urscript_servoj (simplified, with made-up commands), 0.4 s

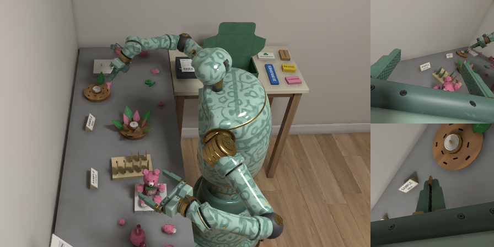R joints 88 65 -64 106 -126 82 42, 602 -312 142, 53 23 -82, -30 -85 -44, 2. L joints -45 42 89 129 163 -67 152, 329 424 291, 80 -59 -8, -59 -80 5, 110. Torso joints 221. Base. Camera 276 1243 1363, -3 -72 -69, -100 -3 7
right: servoj([1.5278, 1.1408, -1.1134, 1.8531, -2.1990, 1.4236, 0.7285])
right: rq_move(250)
left: servoj([-0.7843, 0.7259, 1.5465, 2.2491, 2.8436, -1.1684, 2.6507])
left: rq_move(0)
set_torso([0.221])
set_base([0.000, 0.000, 0.0000])

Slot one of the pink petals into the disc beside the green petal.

right: servoj([1.3377, 1.2140, -1.0405, 1.7126, -2.1897, 1.1738, 0.9965])
right: rq_move(255)
set_base([0.000, 0.000, 0.0003])
